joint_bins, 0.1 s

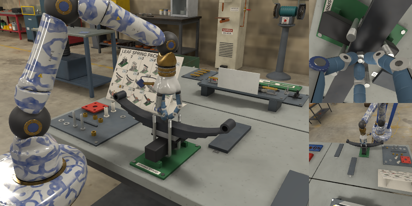R joints 22 17 -10 101 3 62 -31, 432 -223 1026, -1 0 -100, 100 -5 -1, 10, tips 0 -13 145, 11 8 146, -11 4 144. Torso joints 528. Base. Camera -307 -749 1441, 73 57 -38, 61 -79 -2

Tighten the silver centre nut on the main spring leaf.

134 128 135 128 127 128 87 21 128 128 128 128 128 128 128 128 128 128 128 128 128
